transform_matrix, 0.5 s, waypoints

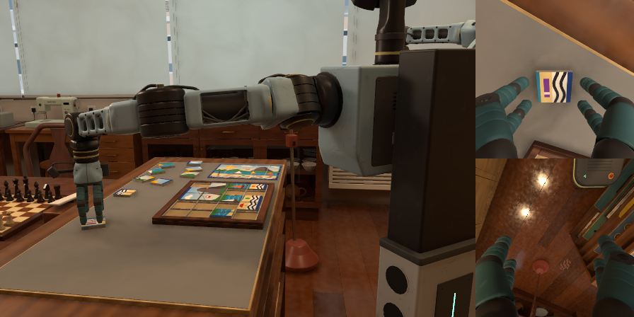R 412 -410 266, 0 0 -100, 0 100 0, 112, tips 19 -66 131, 19 66 131, -19 66 131, -19 -66 131. L 383 633 44, 0 0 -100, 99 -16 0, 67, tips 19 41 131, 19 -42 131, -19 -42 131, -19 42 131. Base. Camera -648 709 397, 88 -41 -22, -43 -90 -2
right matrix: -1.000 -0.001 -0.002 0.412 -0.001 1.000 0.001 -0.410 0.002 0.001 -1.000 0.266; gripper: 0.112; thumb: 0.019 -0.066 0.131; index: 0.019 0.066 0.131; middle: -0.019 0.066 0.131; ring: -0.019 -0.066 0.131
left matrix: 0.156 0.988 -0.001 0.383 0.988 -0.156 -0.001 0.633 -0.001 -0.001 -1.000 0.044; gripper: 0.067; thumb: 0.019 0.041 0.131; index: 0.019 -0.042 0.131; middle: -0.019 -0.042 0.131; ring: -0.019 0.042 0.131
base: 0.000 0.000 0.000

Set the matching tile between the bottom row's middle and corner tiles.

right matrix: -1.000 -0.001 0.000 0.412 -0.001 1.000 0.001 -0.410 0.000 0.001 -1.000 0.266
left matrix: 0.144 0.990 -0.004 0.382 0.990 -0.144 -0.003 0.632 -0.004 -0.004 -1.000 0.024; gripper: 0.050; thumb: 0.019 0.031 0.131; index: 0.019 -0.033 0.131; middle: -0.019 -0.033 0.131; ring: -0.019 0.033 0.131
